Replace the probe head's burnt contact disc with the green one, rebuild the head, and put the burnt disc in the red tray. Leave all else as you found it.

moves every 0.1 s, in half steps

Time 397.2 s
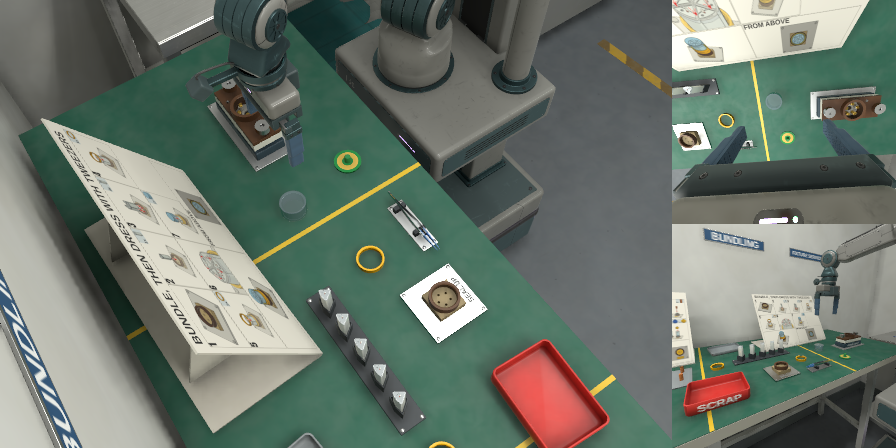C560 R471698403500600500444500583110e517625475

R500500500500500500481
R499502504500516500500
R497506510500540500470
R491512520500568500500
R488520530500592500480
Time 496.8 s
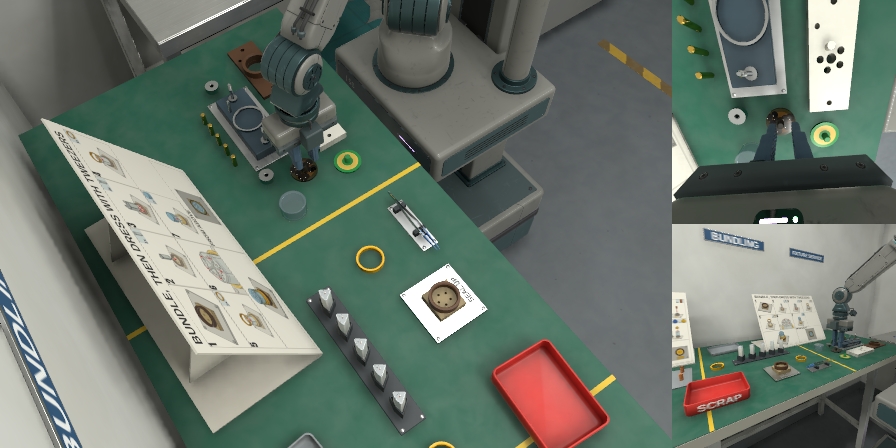C560 R479734417500600500583500556021e521625475

R567484513
R575498516
R565510515
R543514510500500500500
R520510504
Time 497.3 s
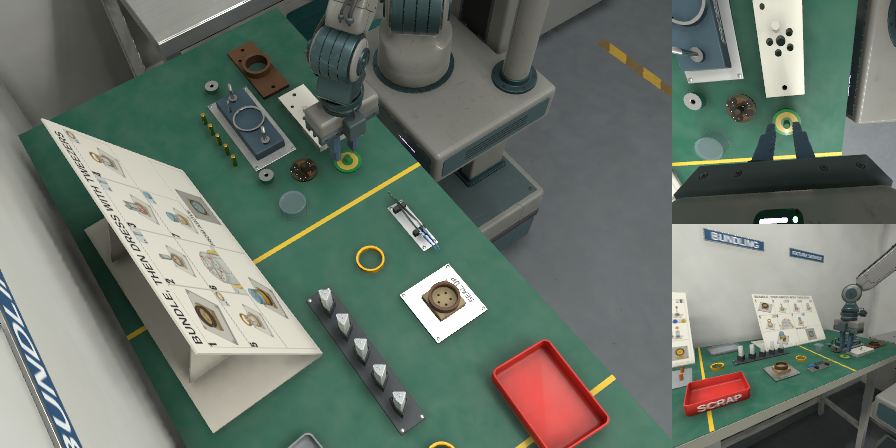C560 R495734420500600501583500556024e525623484

R504506499
hold
hold
hold
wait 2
R499512502
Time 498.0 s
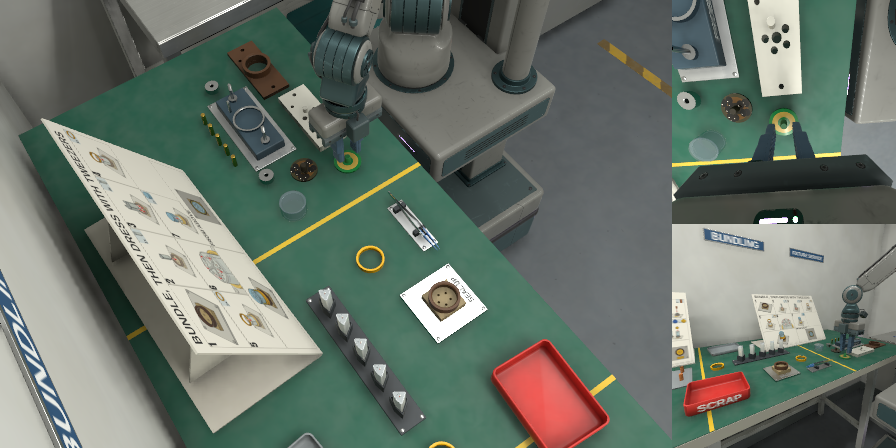C560 R496735420500600500583500556024e525623484

R497522501
R498522499
R500516500
R500510500
hold
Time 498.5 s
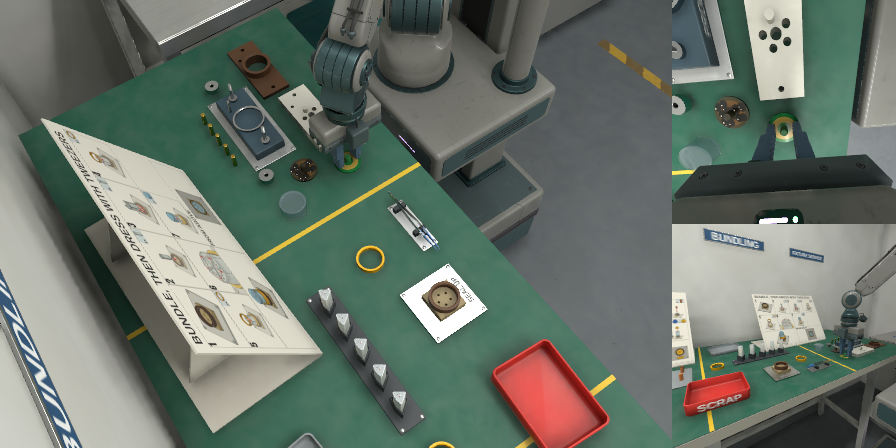C560 R496739420500600500583500556024e524624480

R500502500
R500500500500500500484
hold
hold
hold
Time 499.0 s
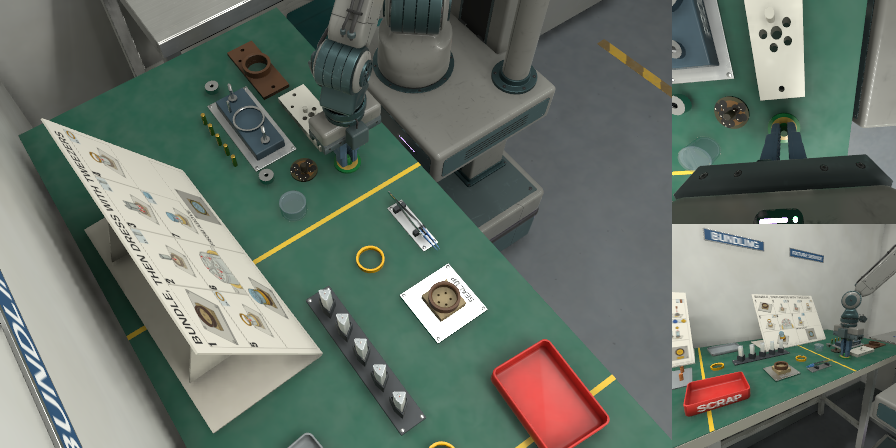C560 R496740420500600500583500556010e524624480

R499494502
R490466505500500500497
R473436512
R441432525
R412446539
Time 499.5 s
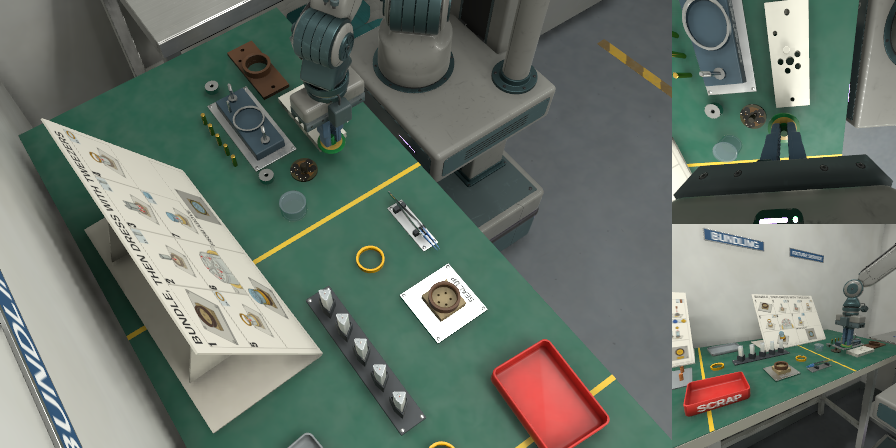C560 R487728424500600500583500556010e525623488

R395470546
R389488550
R387500552
R392508549
R414524539
